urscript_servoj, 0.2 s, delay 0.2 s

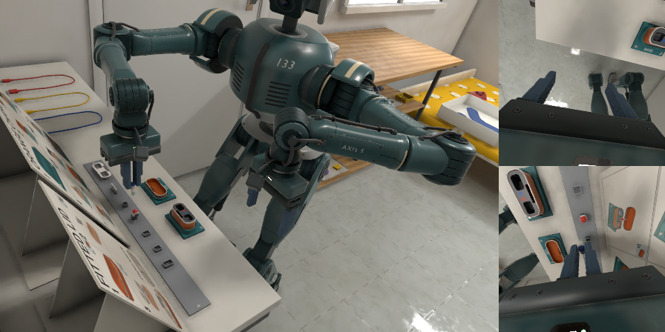R joints 93 16 -88 77 -87 93 -14, 514 -44 865, -1 1 -100, 97 -26 -1, 12. L joints 104 58 -95 115 99 -93 41, 409 241 892, 0 0 -100, -26 -97 0, 88. Torso joints 264. Base. Camera 959 471 1429, -72 -38 -58, -57 80 17
servoj([1.6229, 0.2875, -1.5405, 1.3489, -1.5205, 1.6219, -0.2451]) # right
rq_move(227) # right
servoj([1.8131, 1.0087, -1.6625, 1.9988, 1.7332, -1.6190, 0.7236]) # left
rq_move(51) # left
set_torso([0.264])
set_base([0.000, 0.000, 0.0000])

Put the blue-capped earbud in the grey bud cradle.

servoj([1.6340, 0.0697, -1.5387, 1.2610, -1.5145, 1.6310, -0.1150]) # right
rq_move(255) # right
